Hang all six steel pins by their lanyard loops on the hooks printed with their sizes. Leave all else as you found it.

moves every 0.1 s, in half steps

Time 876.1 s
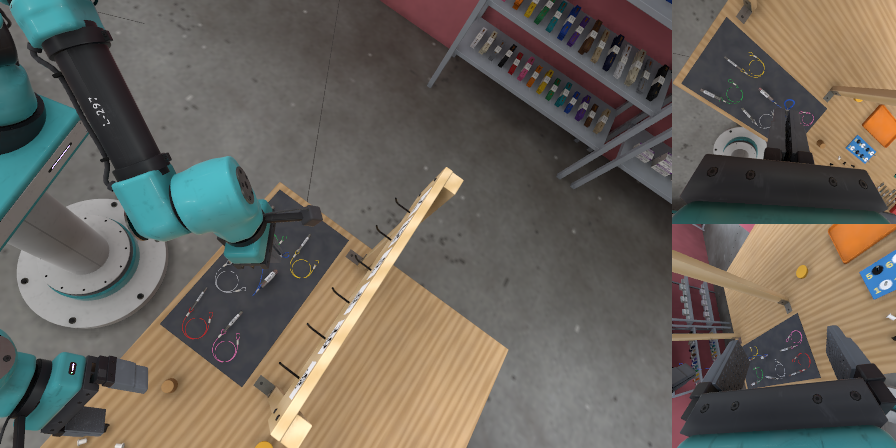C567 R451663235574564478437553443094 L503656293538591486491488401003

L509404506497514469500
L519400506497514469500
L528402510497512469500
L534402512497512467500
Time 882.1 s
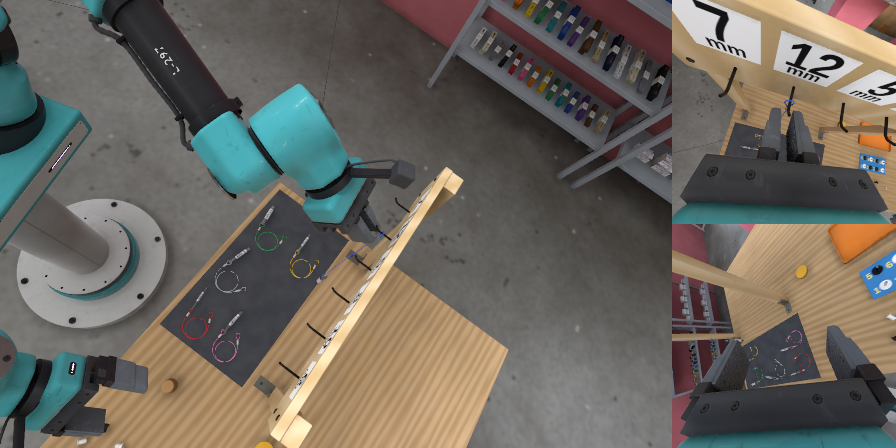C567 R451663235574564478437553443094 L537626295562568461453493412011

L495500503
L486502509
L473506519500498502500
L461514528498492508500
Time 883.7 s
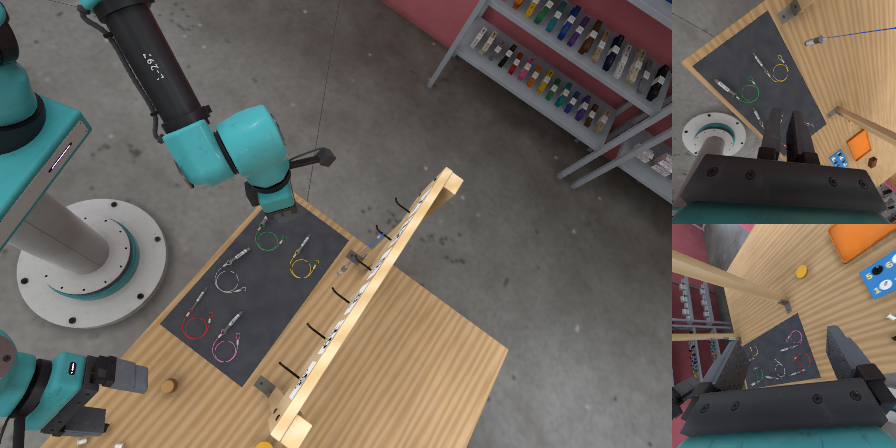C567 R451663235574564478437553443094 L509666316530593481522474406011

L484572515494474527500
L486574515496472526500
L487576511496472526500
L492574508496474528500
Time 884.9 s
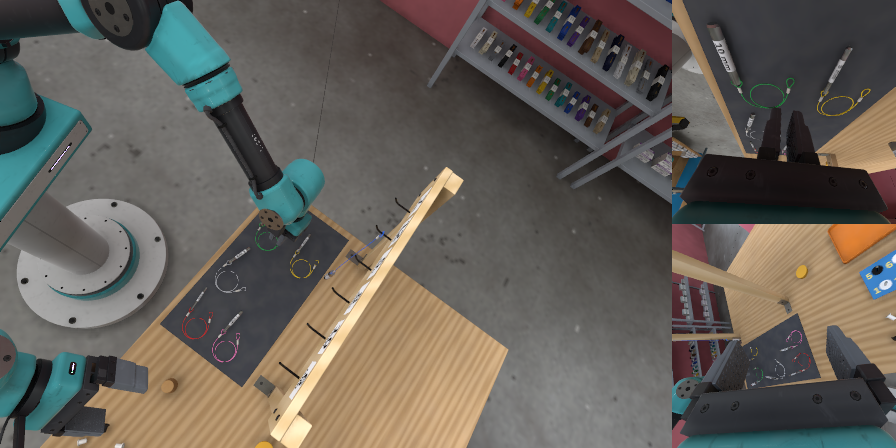C567 R451663235574564478437553443094 L508713319485595474581497442011

L510528494497486514500
L505512497498494508500
hold
L500500500
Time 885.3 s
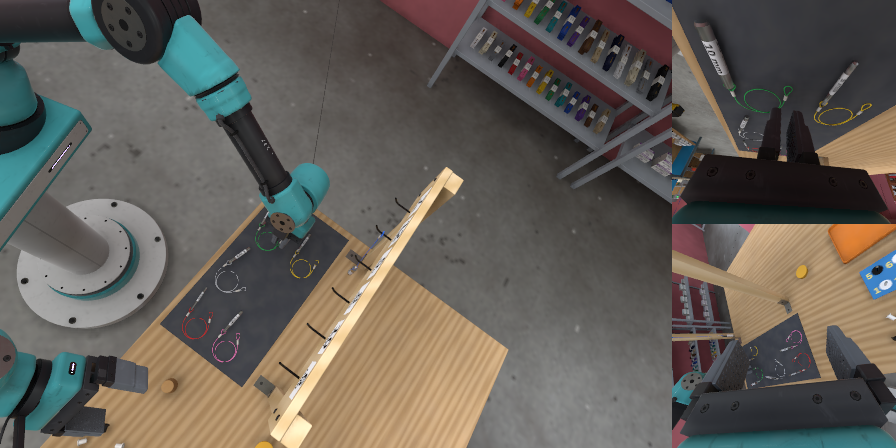C567 R451663235574564478437553443094 L509716319482594472584500446011

hold
hold
hold
L497518497500502500500
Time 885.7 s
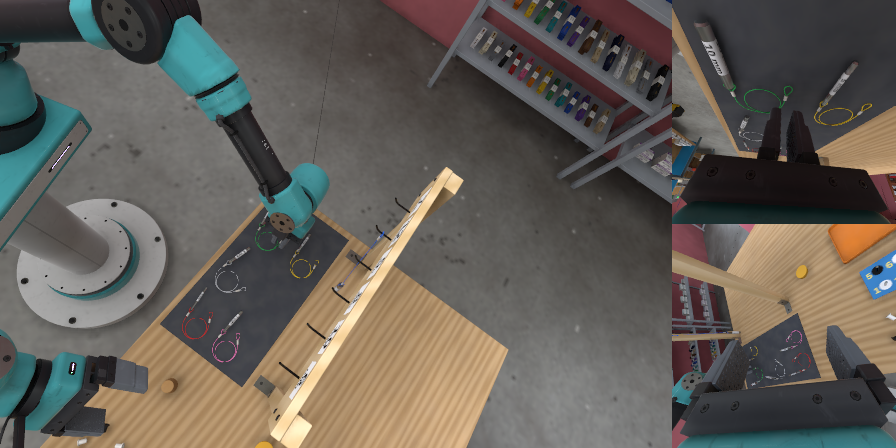C567 R451663235574564478437553443094 L509716319482594472584500446011

L493536492502504498500
L493534492
L495520495
L497510497
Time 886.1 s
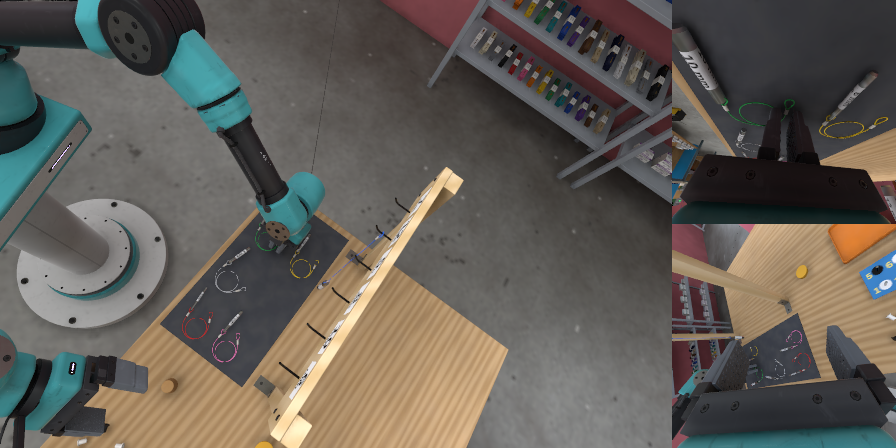C567 R451663235574564478437553443094 L508722317482595473583500444011

hold
hold
L500502500498500502489
hold
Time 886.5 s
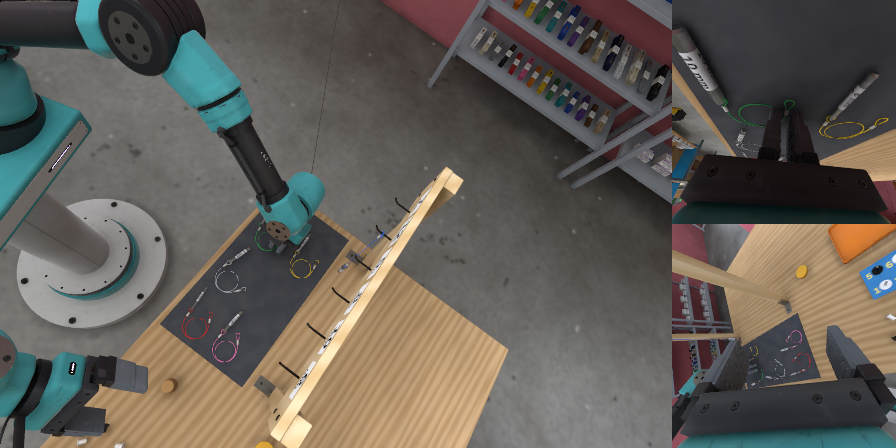C567 R451663235574564478437553443094 L508722318481594473583500444006

L498502498500500500500
hold
hold
hold
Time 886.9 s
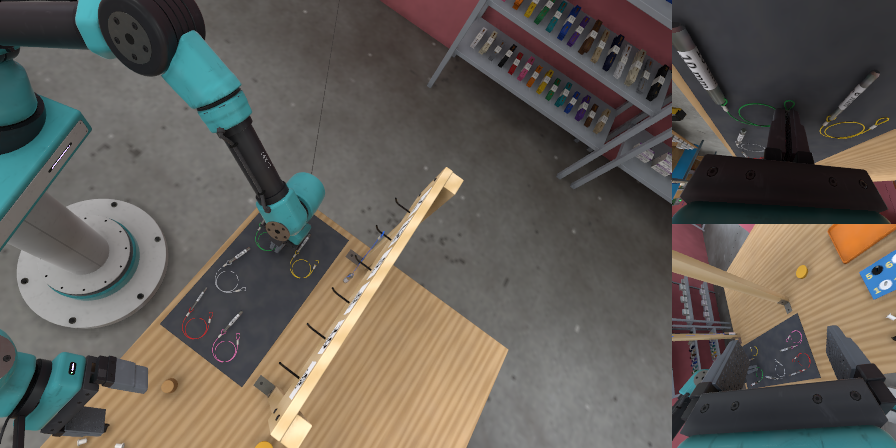C567 R451663235574564478437553443094 L508722317482595473583500444003

L500502500
L500498500
L500486500
L500470502500502498500
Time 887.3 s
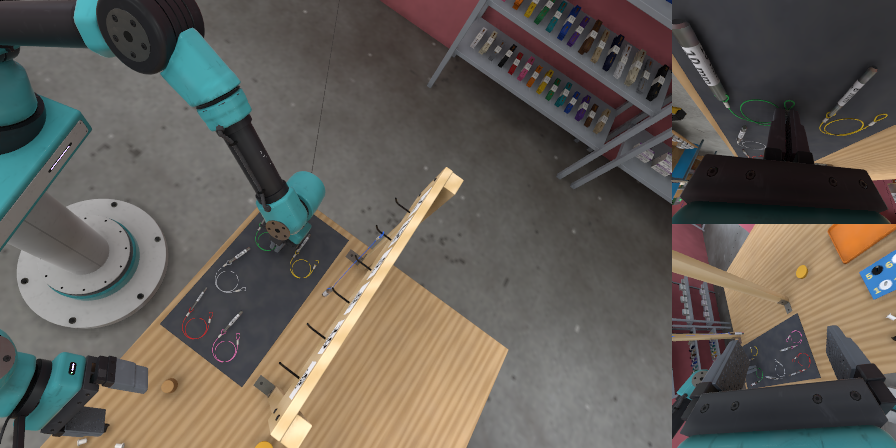C567 R451663235574564478437553443094 L508720317482595473583500444003

L494450509501508494500
L490432516503514488500
L486420526504520480500
L483414531503522476500
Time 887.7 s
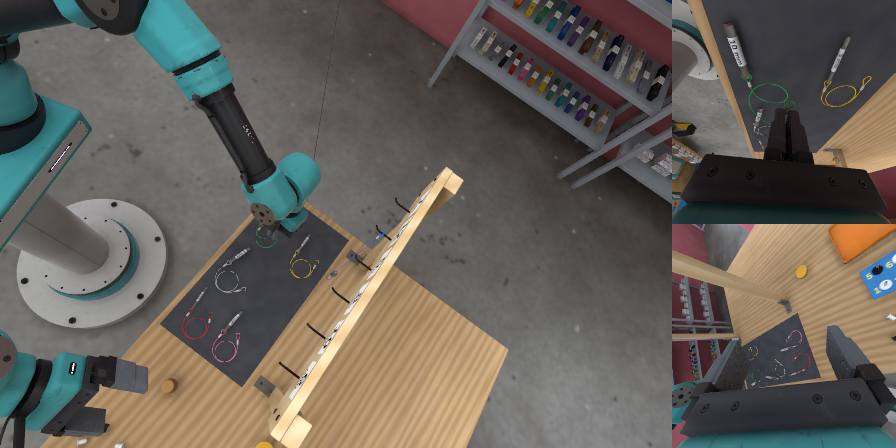C567 R451663235574564478437553443094 L505705322490597477575492434003

L480410533504524474500
L480412534506526475500
L480412534505526477500
L483412531505524477500
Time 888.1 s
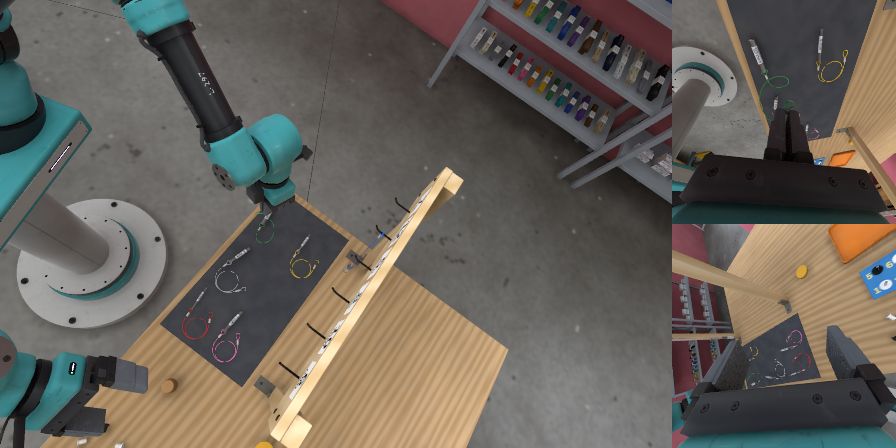C567 R451663235574564478437553443094 L501685329505598481558482421003

L485414529506524475500
L486414528506526475500
L489412522505526477500
L492412519505524477500
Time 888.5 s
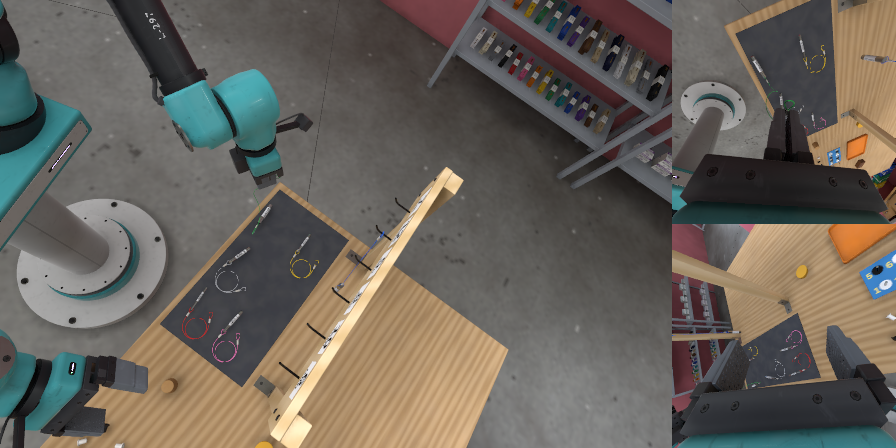C567 R451663235574564478437553443094 L498668334518597482541476412003

L495414515503524476500
L497414505504526474500
L502416484506526475500
L505422458506524475500
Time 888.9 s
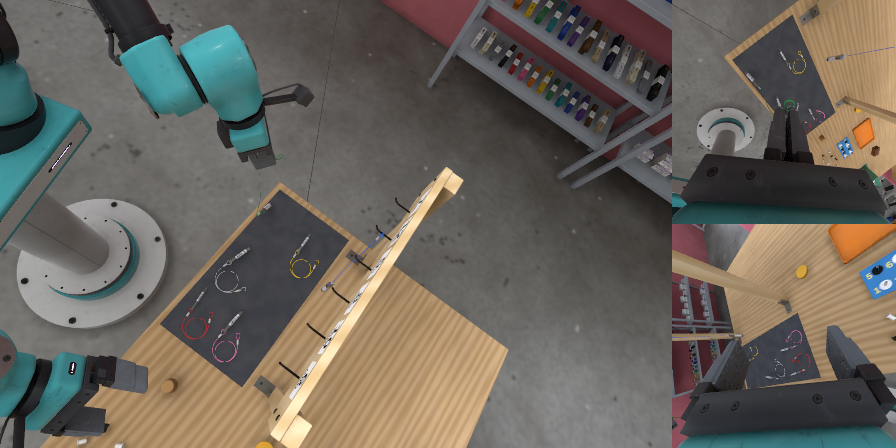C567 R451663235574564478437553443094 L498647333534592481515474405003

L509440432504524474500
L513456415503526476500
L515462407503526476500
L515462407504526474500
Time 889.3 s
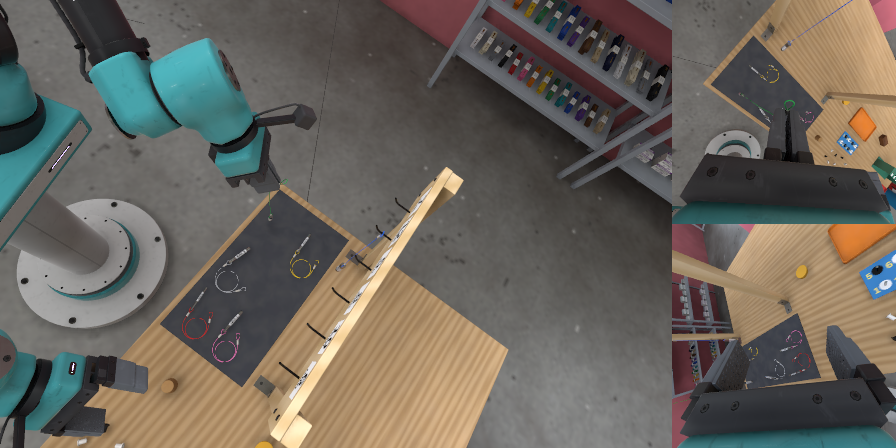C567 R451663235574564478437553443094 L500637315547585476492477403003

L513462407504526474500
L515462407504524474500
L515462407504524474500
L515460407503524476500
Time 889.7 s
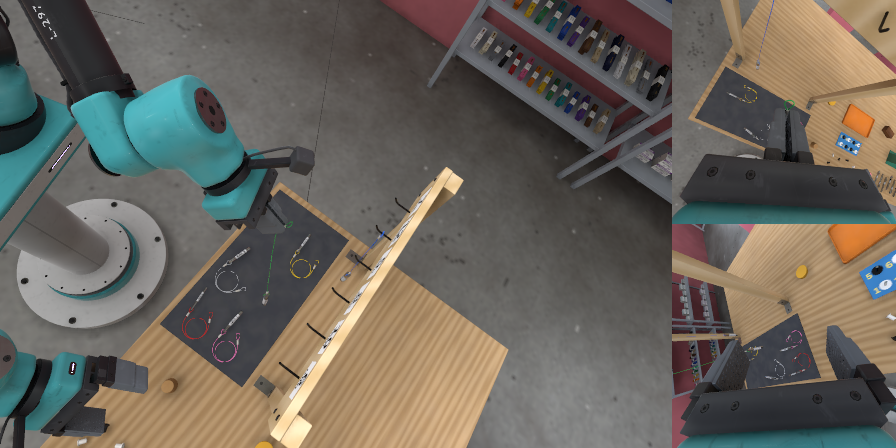C567 R451663235574564478437553443094 L503629297556578470473483405003

L515460407503522478500
L515464407502516484500
L513470405502508492500
L513476407
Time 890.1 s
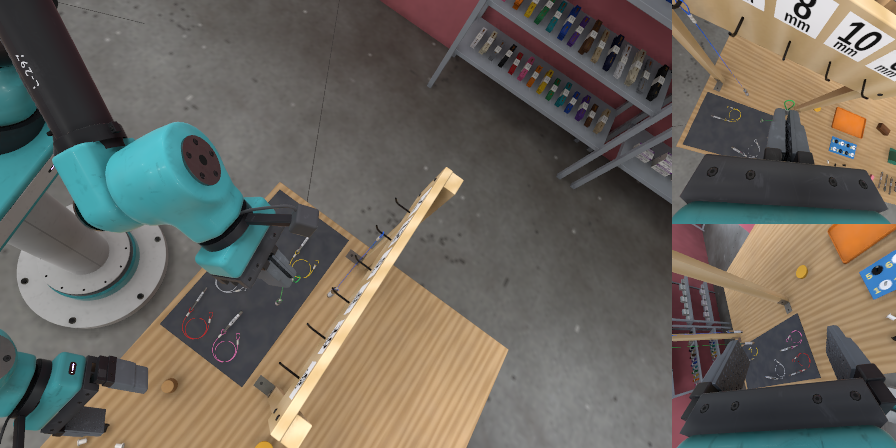C567 R451663235574564478437553443094 L506621273560572465460489409003

L508484426
L505490450
L504496474
hold
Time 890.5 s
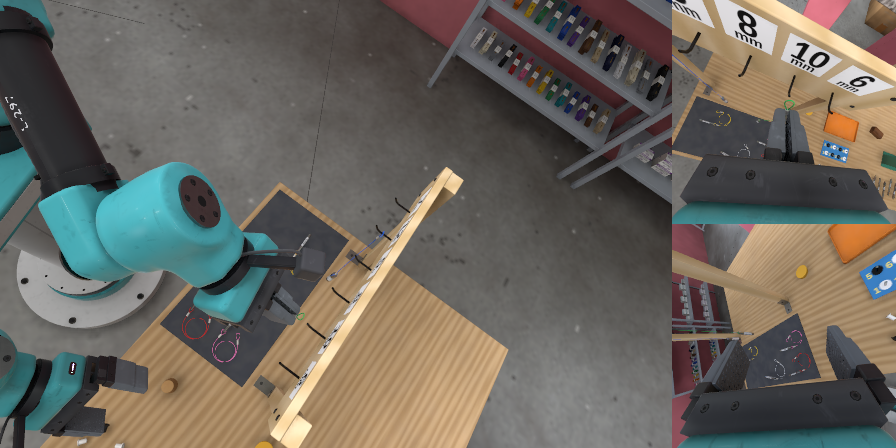C567 R451663235574564478437553443094 L508619264561572465460489409003

hold
hold
hold
hold
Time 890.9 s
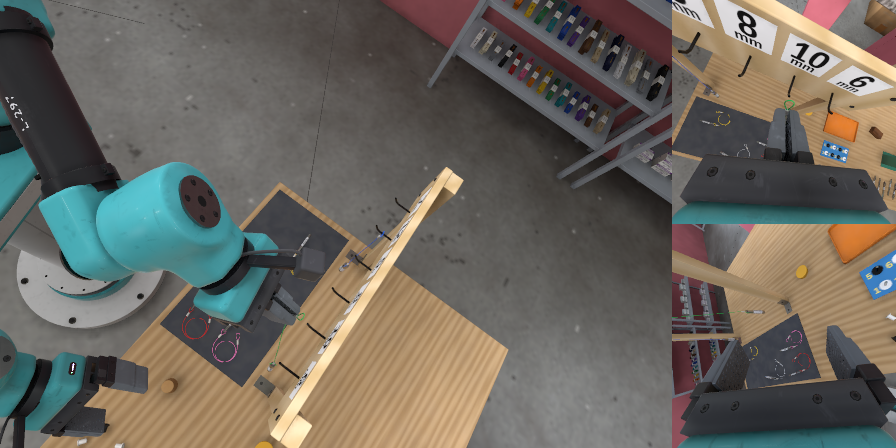C567 R451663235574564478437553443094 L508619264561571465460489409003

hold
L507508495
L515518489
L517524489
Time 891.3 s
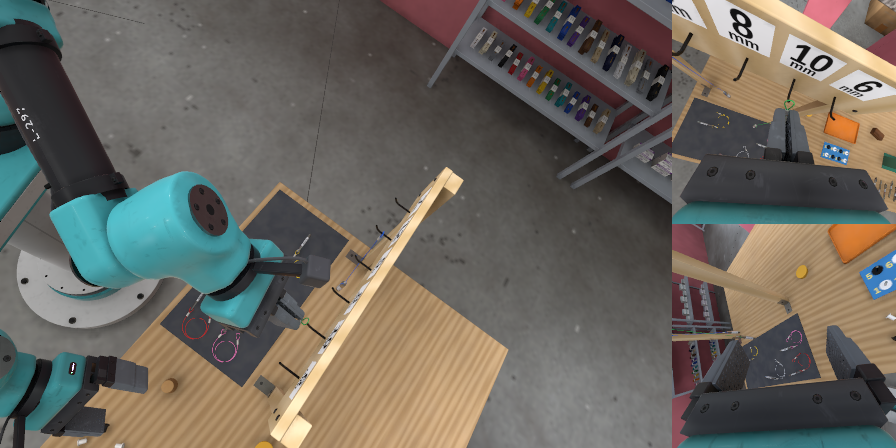C567 R451663235574564478437553443094 L510622262560572465460489409003

L514522491
L514520491
L515516489498500498500
hold
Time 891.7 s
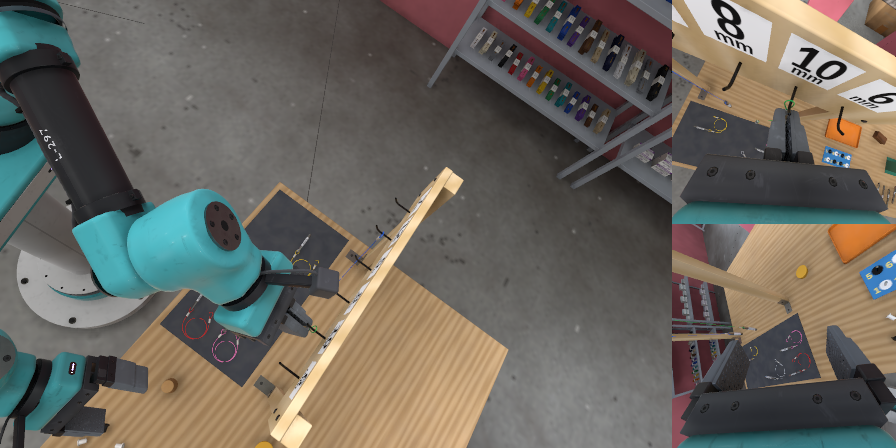C567 R451663235574564478437553443094 L513625261561571465460489409003

L503502497
hold
hold
hold
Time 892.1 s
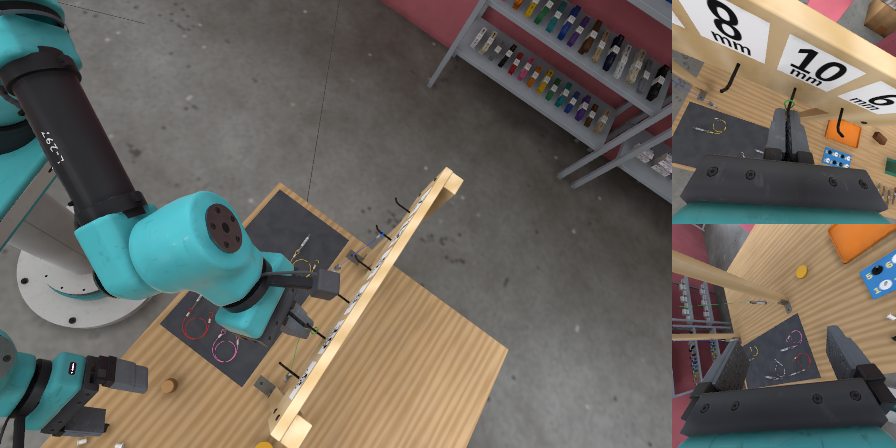C567 R451663235574564478437553443094 L513626260561571465460489409003

hold
L500500500500500500510
L500500500500500500508
hold
